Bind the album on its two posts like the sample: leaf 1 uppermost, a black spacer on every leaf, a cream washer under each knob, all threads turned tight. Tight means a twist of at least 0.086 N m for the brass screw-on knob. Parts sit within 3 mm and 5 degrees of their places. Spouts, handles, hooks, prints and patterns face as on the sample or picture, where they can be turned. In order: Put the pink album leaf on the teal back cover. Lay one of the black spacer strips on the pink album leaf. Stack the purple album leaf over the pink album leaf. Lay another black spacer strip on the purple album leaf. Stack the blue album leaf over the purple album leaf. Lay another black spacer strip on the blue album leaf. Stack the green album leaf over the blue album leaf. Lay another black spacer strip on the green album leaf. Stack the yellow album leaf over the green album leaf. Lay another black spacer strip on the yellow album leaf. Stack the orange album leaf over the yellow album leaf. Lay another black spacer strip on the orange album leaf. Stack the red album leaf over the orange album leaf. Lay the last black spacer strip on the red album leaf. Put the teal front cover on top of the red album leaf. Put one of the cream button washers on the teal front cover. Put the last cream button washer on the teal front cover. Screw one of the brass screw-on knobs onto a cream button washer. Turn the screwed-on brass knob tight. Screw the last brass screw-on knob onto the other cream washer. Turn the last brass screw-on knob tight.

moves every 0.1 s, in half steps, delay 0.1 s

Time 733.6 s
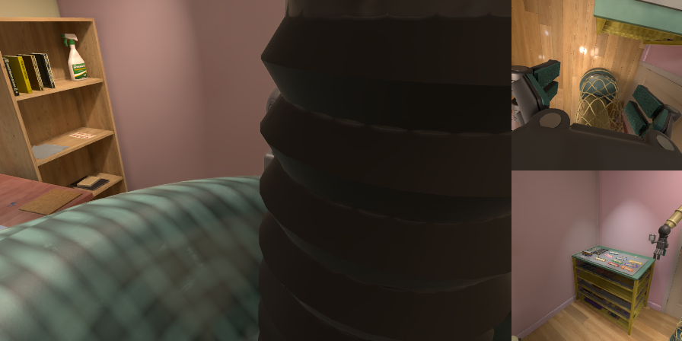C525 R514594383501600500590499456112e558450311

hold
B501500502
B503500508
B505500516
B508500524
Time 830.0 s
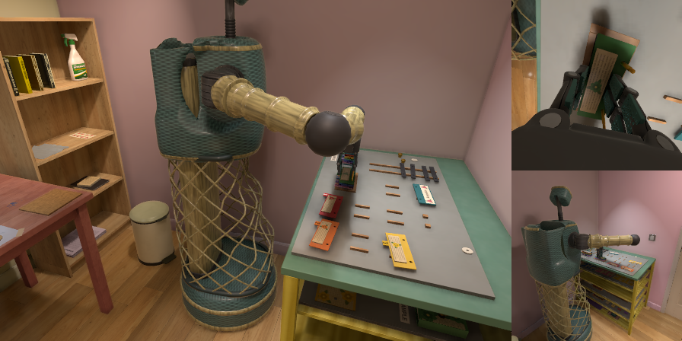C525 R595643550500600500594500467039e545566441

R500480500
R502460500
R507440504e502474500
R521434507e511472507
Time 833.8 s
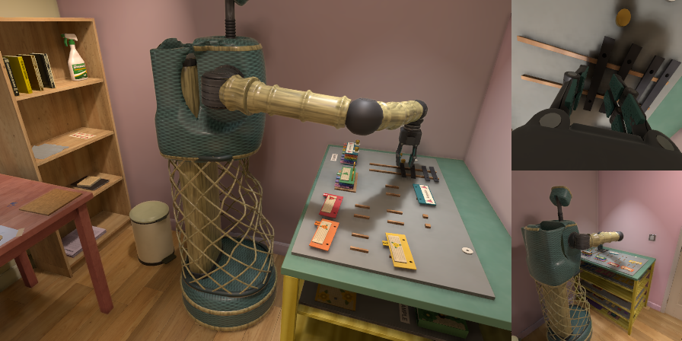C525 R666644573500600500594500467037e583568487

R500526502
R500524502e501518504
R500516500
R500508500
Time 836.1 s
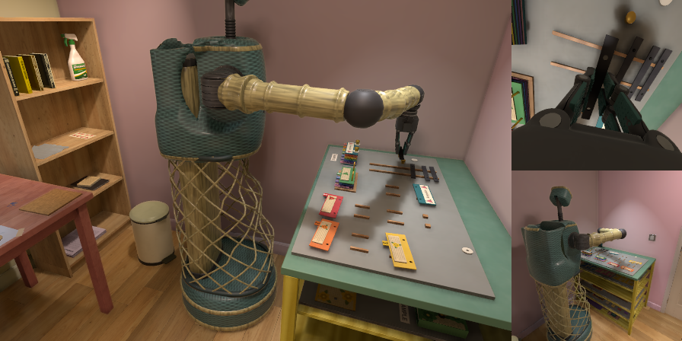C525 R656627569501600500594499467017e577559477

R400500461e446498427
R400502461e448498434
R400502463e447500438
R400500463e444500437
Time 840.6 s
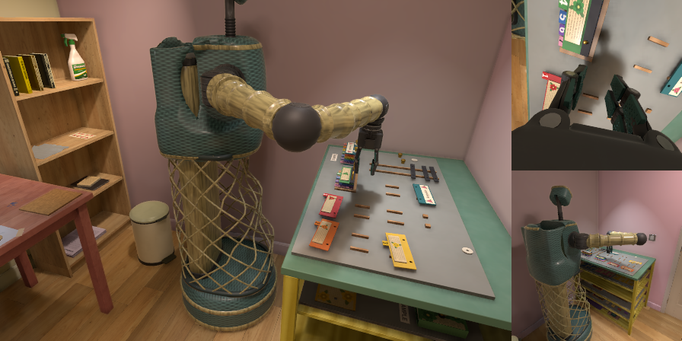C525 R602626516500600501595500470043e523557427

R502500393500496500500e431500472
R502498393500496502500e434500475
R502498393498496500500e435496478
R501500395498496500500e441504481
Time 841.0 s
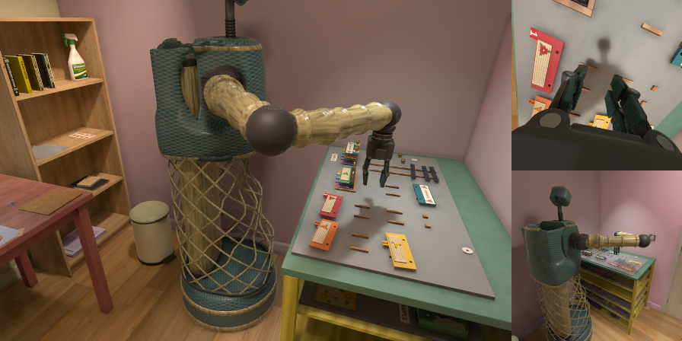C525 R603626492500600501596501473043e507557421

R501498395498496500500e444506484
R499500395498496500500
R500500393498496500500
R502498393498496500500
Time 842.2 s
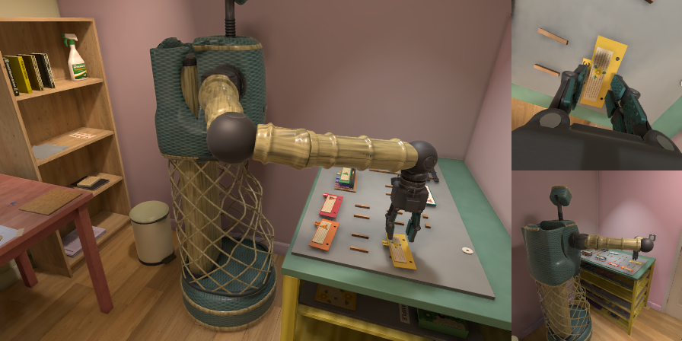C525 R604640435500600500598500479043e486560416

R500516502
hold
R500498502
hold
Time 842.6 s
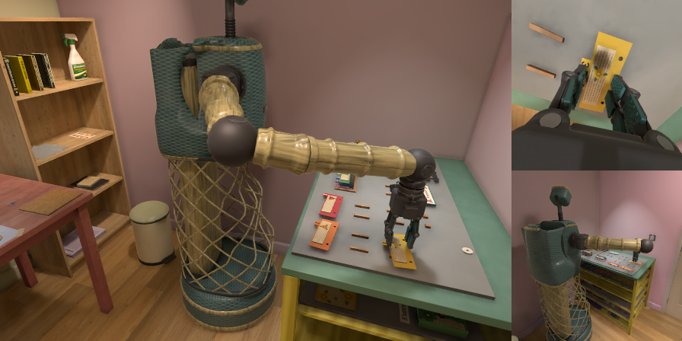C525 R603643435500600500598500479044e486562416

hold
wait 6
R501498504
hold
hold
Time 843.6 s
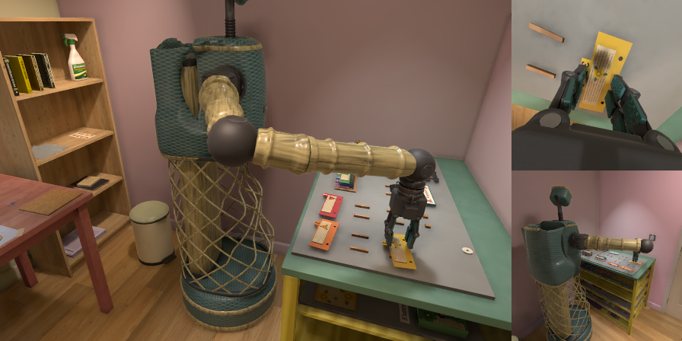C525 R604643435500600500598500479043e486562416

hold
R500504502500500500495
R501510504
R501518504
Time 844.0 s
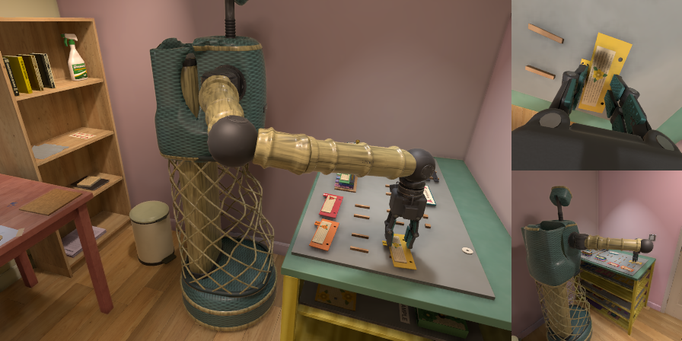C525 R604644435500600500598500479039e487562416

R501522504
R499520504
R500514502
hold
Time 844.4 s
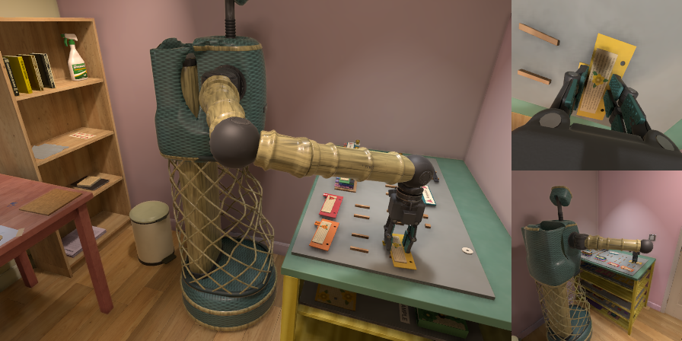C525 R604649436500600500598500479038e488563416

hold
hold
R501500502500500500490
R501500502500500500490
R500500502500500500490
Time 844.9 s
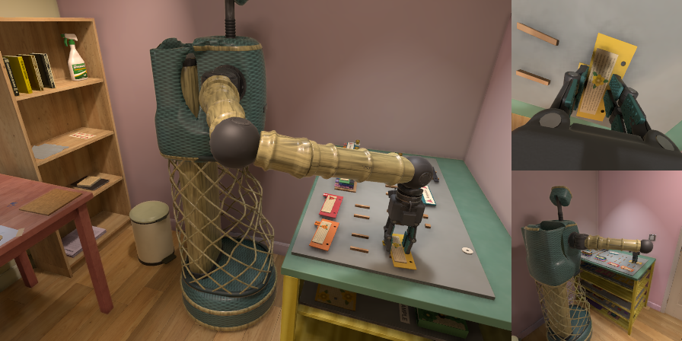C525 R604649436500600500598500479036e488563416

R500500502500500500490
hold
hold
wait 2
R500488500
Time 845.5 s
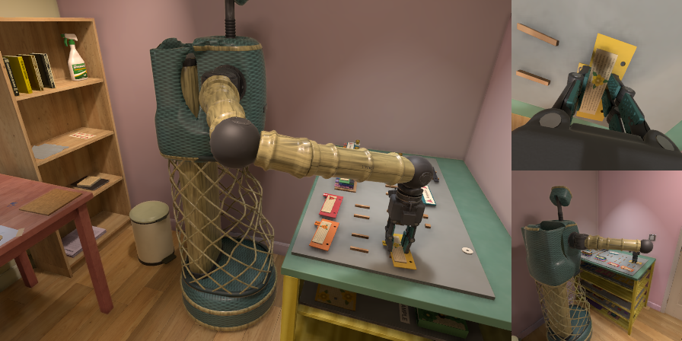C525 R604649436500600500598500479031e488563416

R500472502
R499444504
R500426508e492484498
R498422518e492486500
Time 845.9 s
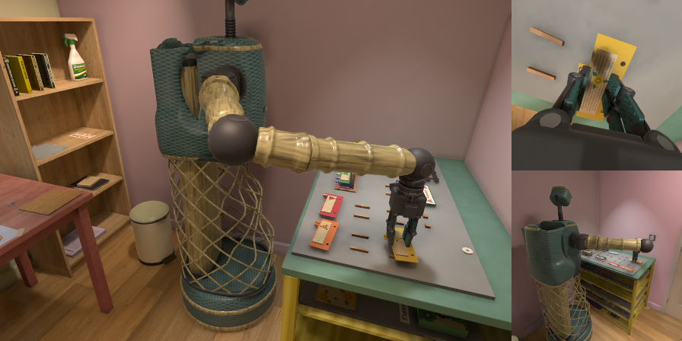C525 R604641436500600500598500479031e487561416

R498432534e498488500
R497448553500502500500e504488501
R497464571e510494500
R494482589500502502500
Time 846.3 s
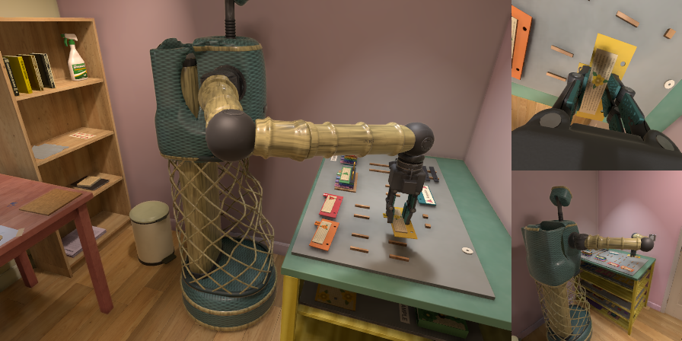C525 R603628445500600500598500478031e486558416

R493494601500504502500
R492500605
R492498605502504500500e532502506
R492498605502504500500e535506507
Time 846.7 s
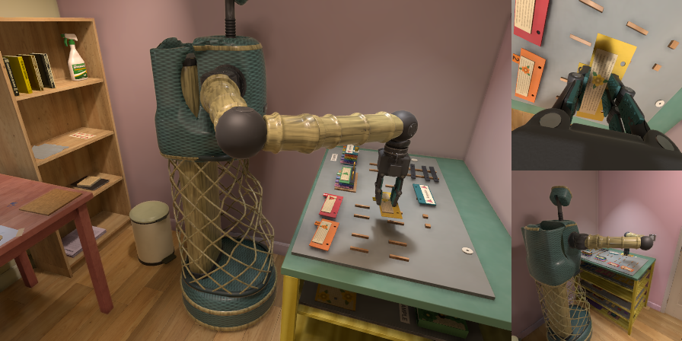C525 R602626466500600499597500476031e491557417

R492500605502504500500
R492500605502504500500
R492500605500504500500e554498515
R492500605500504500500e559500519
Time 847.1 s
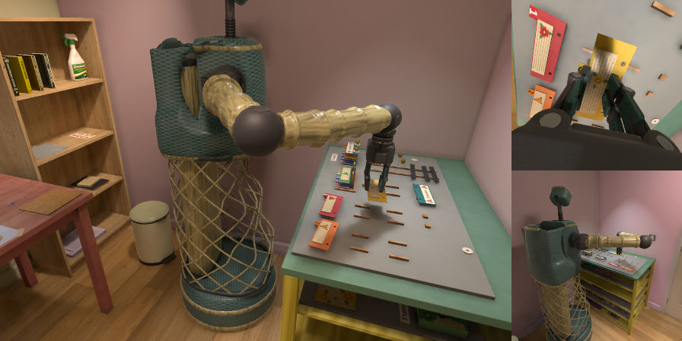C525 R600626489500600500596500473031e500557419

R492500607502504500500e559502519
R492498605502504500500e566504525
R492498605e571500530
R492500605500504500500e574502533
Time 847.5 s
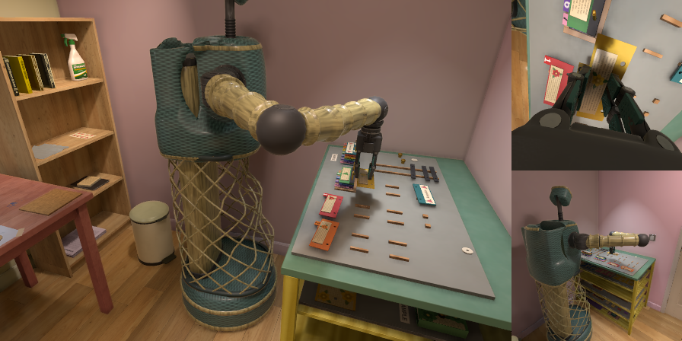C525 R598626511500600500595500470031e514557423

R492500605e574502535
R492498605502502500500e578498542
R492502605502502500500e579502546
R494504598e573506545
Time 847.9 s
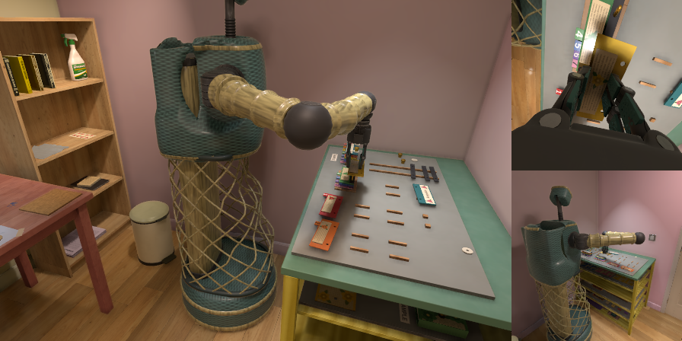C525 R596626531500600499595500468031e530557431

R494512583
R495516554
R497518528
R500512510
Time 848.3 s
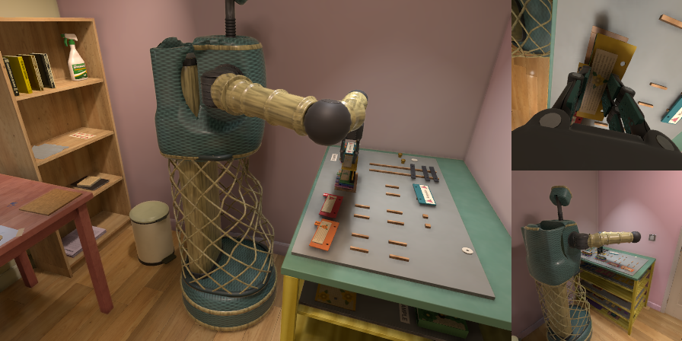C525 R595629549500600500595500468031e544558440

hold
hold
hold
R500506502e502508500
R500512502e501512502
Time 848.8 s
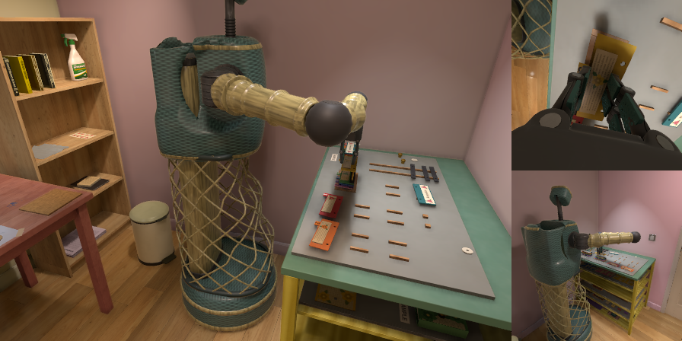C525 R595630550500600500595500468031e545559441

R500516500e501512502
R500518500e501508502
R498534501e501518502
R500542502e501526502
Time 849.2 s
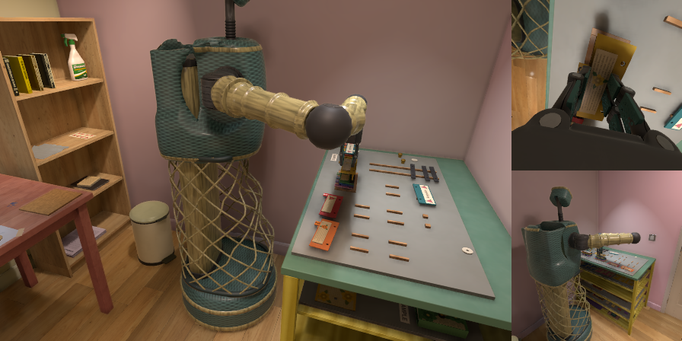C525 R595634550500600500595500468031e545561441

R502538500
R500528500
hold
R500502500
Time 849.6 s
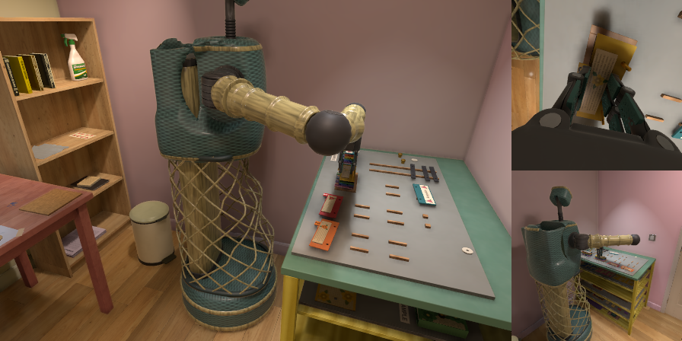C525 R595641550500600500595500468031e545566441

hold
hold
R500500502500500500510
R500498502500500500508
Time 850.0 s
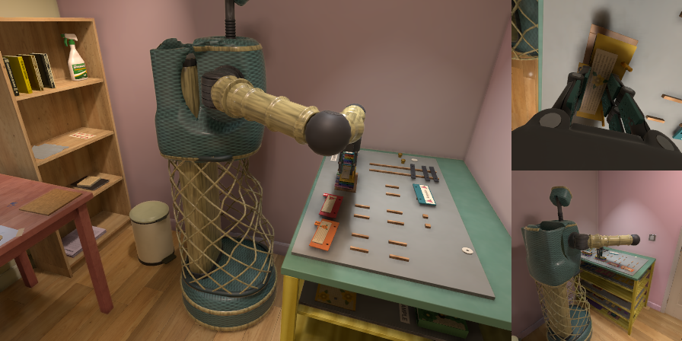C525 R595642550500600500595500468031e545566441

hold
R500500500
R500498500
R500486500
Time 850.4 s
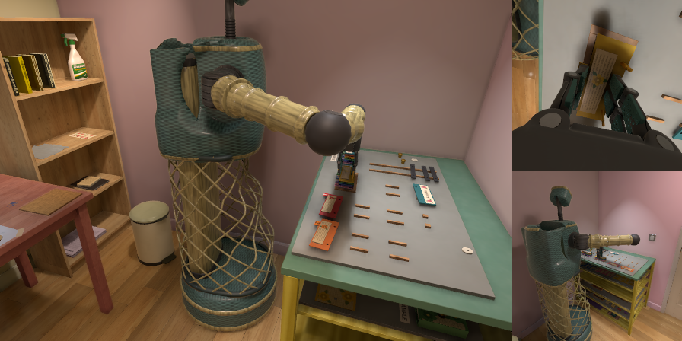C525 R595642550500600500595500468039e545566441

R501468502
R509448504e505474503
R521436507e511472507
R543442511e520478517
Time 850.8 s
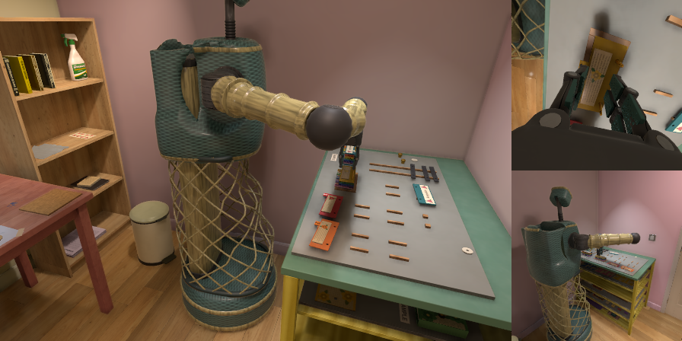C525 R596634551500600500595500468039e546562441

R564460516e536482530
R585482523500502500500e547490543
R600494527500504500500e554494548
R607500526e558506556
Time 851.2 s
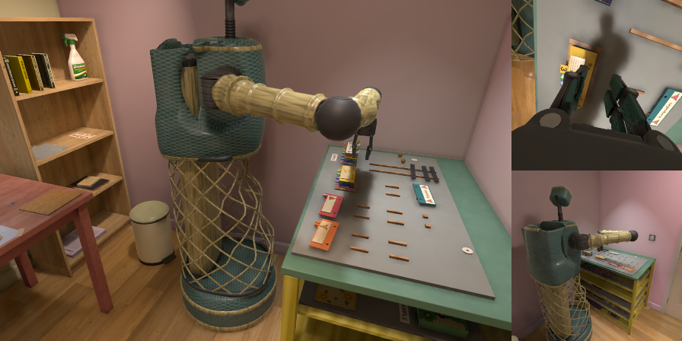C525 R609626554500600500594500467039e553558447

R611496527499502498500e556500557
R608502529499504498500e553500559
R608502529e551504560
R611496525500504498500e550502564
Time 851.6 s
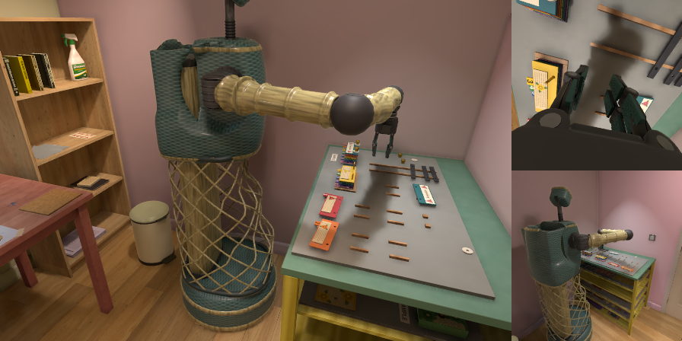C525 R635626560499600500593501464039e565558460

R609500525
R609502527499504498500e548506572
R608504529e547510576
R597522526500502498500e542512572
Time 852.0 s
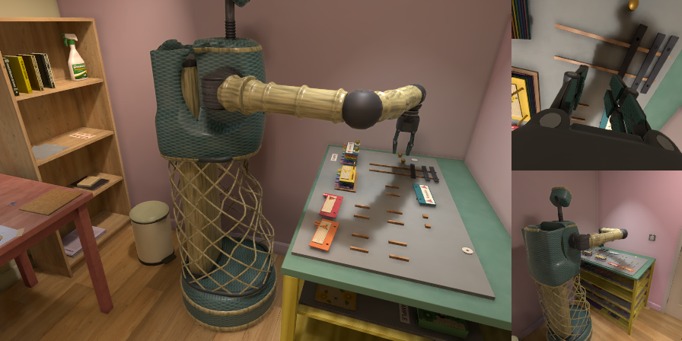C525 R659626566499600500592501462039e576559475

R582540520
R559556512e523536549
R537568507e513544532
R517562504
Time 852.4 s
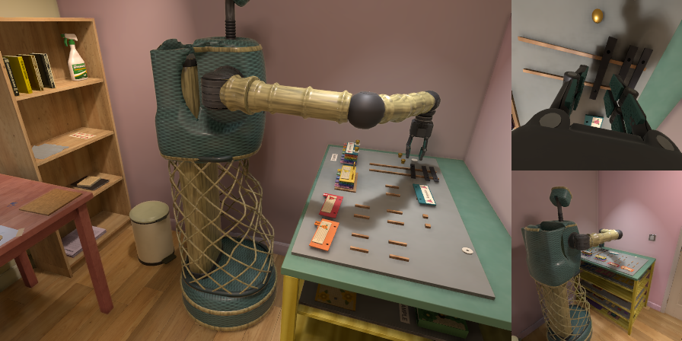C525 R674633570498600500592502462039e584563490

R506544501
R502520500
R500508500
hold
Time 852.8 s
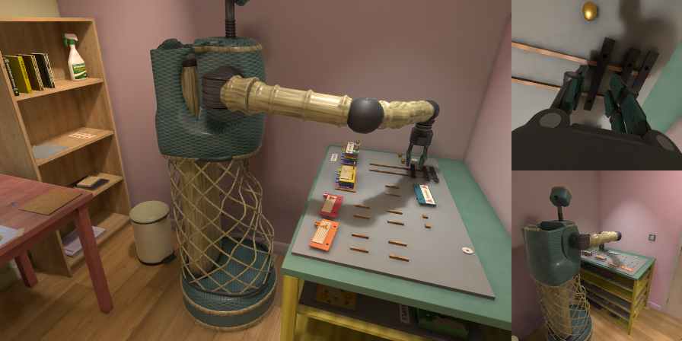C525 R676643570499600500592501462039e585568493

hold
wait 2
R498500500
hold
hold
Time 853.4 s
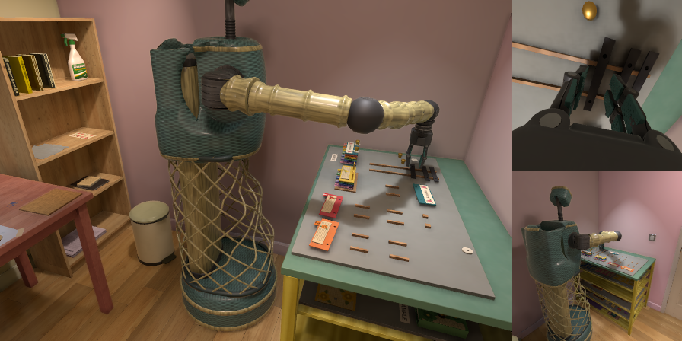C525 R676643570500600500592500462039e585568492

R500500500
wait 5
R500506500500500500486
R500512500
R502520500500502500500
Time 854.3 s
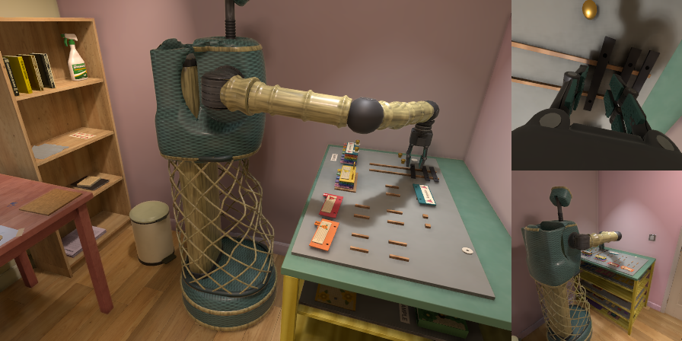C525 R676644570500600500592500462036e585569492

R502526500e501518504
R500524500e500520502
R500516500
hold
